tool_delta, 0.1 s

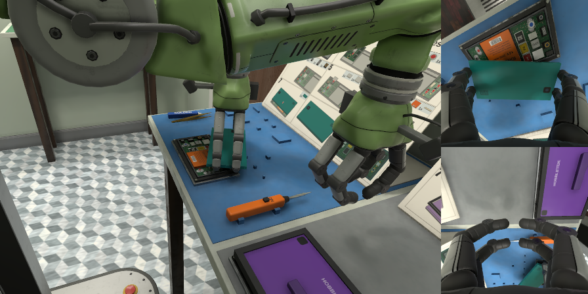R 201 265 323, 0 100 0, -92 0 -40, 14, tips 19 -15 131, 18 15 131, -18 14 130, -18 -15 130. L 33 313 520, 0 100 0, 5 0 100, 126, tips 18 79 144, 18 -79 144, -18 -79 144, -18 79 144. Base. Camera 350, 3 53 85, 100 -6 0

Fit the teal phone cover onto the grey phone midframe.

R500500500t500500500i500501500m500500500r500500500 L515500499500500473500t500492503i500515506m500515505r500484506 B500500500
